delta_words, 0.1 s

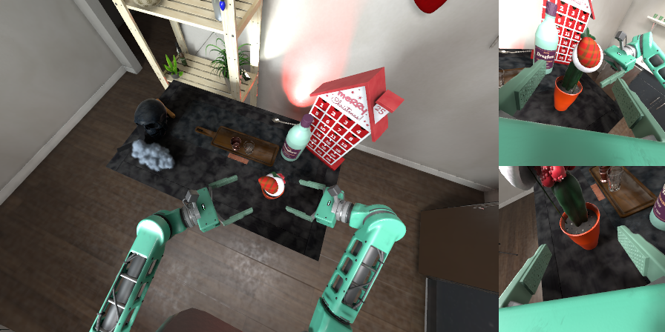R 170 598 119, -74 53 41, 52 6 85, 104. L -26 511 106, 90 12 41, 42 -11 -90, 104. Base. Head 23 69. Camera 1671, 0 93 36, 100 0 0

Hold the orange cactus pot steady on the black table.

R left 4 down 1 away 6 tipaway 2 ccw 5 tipright 4 L right 3 up 4 near 6 tipaway 6 cw 3 tipleft 3
